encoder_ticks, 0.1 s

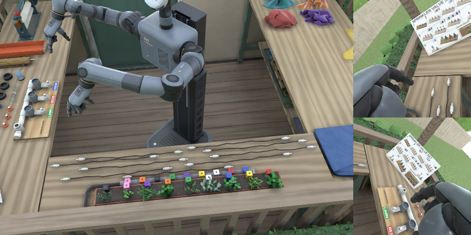R joints -5 73 42 129 80 -97 26, 437 -422 392, 0 0 -100, 100 0 0, 71, tips 17 -13 122, 29 105 124, 6 44 75, -13 40 67. L joints 98 47 -71 85 -107 80 -120, 609 -3 354, 0 0 -100, -100 0 0, 71, tips 17 13 122, 29 -105 124, 6 -44 75, -13 -40 67. Torso joints 734. Base. Camera 925 920 1412, -43 -43 -80, -68 73 -3
1995,2874,2524,3519,2960,944,2344,71,17,-13,122,29,105,124,6,44,75,-13,40,67,3158,2588,1245,3014,826,2957,680,71,17,13,122,29,-105,124,6,-44,75,-13,-40,67,734,0,0,2048

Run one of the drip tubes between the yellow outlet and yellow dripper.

1994,2873,2526,3520,2960,943,2345,71,17,-13,122,29,105,123,6,44,75,-13,40,66,3158,2589,1245,3016,826,2957,681,70,17,13,122,29,-105,123,6,-43,76,-13,-40,67,734,0,0,2132
